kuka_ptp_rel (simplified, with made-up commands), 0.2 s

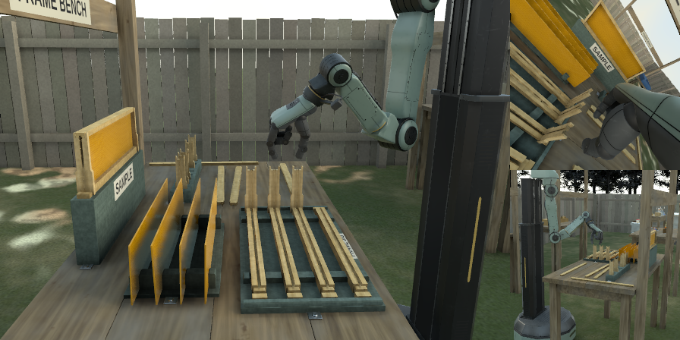R joints -30 -1 132 -30 -103 15, 464 109 169, -4 -24 -97, 100 -7 -2, 31, tips 19 21 148, 20 90 150, 8 52 89, -13 49 79. Torso joints 704. Base. Camera 680 1304 440, -10 -96 -26, -99 10 0

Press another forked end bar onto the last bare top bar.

PTP_REL {A1 8.26, A2 0.42, A3 -0.53, A4 4.28, A5 3.04, A6 -5.60}
GRIP(30.1)
